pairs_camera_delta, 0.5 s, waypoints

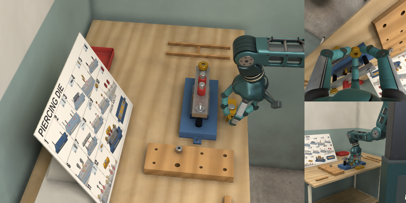R 235 43 1439, -30 74 61, -91 -3 -41, 26, tips 0 -21 151, 20 11 152, -18 10 151. Base. Camera 1849, 0 -76 -66

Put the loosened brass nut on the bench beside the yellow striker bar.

position x=+6 y=+42 z=+35 rotation rx=-2.5 ry=+11.0 rz=-2.0 grip=-14 thumb thumb_x=+0 thumb_y=+3 thumb_z=-1 index index_x=-5 index_y=-3 index_z=-2 middle middle_x=+4 middle_y=-2 middle_z=-2 | base forward=+0 left=+0 turn_left=+0.0
